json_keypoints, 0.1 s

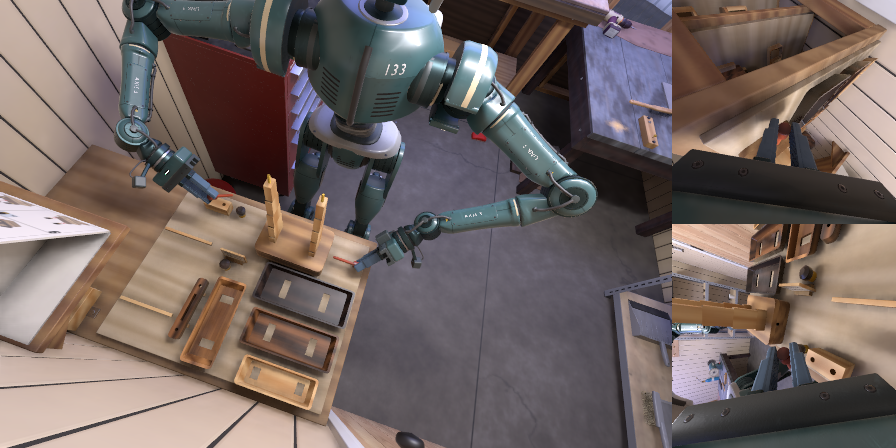R 378 -282 125, 12 80 -58, 40 -58 -71, 17. L 392 141 43, 59 -63 -51, 67 1 75, 16. Base. Camera 682 63 828, -44 -2 -90, -30 95 12
{"right": {"points": [363.8, -378.4, 195.3, 371.0, -271.3, 138.5, 385.6, -292.4, 112.4]}, "left": {"points": [321.5, 215.8, 104.6, 404.2, 141.0, 56.6, 379.9, 140.4, 29.5]}, "base": [0.0, 0.0, 0.000]}

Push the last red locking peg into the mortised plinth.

{"right": {"points": [365.2, -372.3, 189.3, 379.9, -270.4, 126.8, 384.8, -282.7, 111.2]}, "left": {"points": [321.4, 215.7, 104.4, 398.7, 140.8, 50.5, 385.4, 140.5, 35.6]}, "base": [0.1, -0.2, 0.000]}
